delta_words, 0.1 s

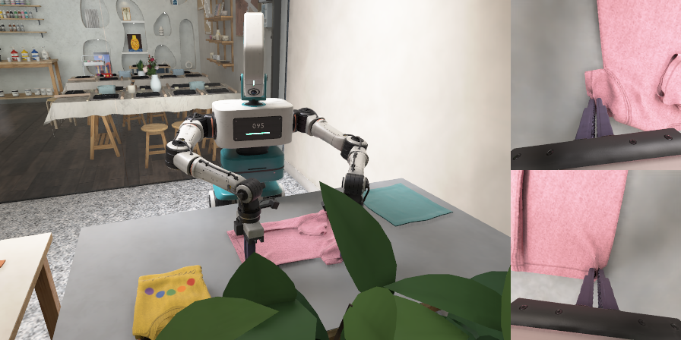R -15 684 868, 0 100 0, 32 -1 -95, 9. L 298 684 914, 0 100 -1, -32 1 95, 5. Base. Camera 1478, 0 38 92, 100 0 0

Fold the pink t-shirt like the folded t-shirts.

R left 1 down 2 away 3 tipaway 0 close 3 L down 3 away 3 tipaway 0 close 5 B500500500
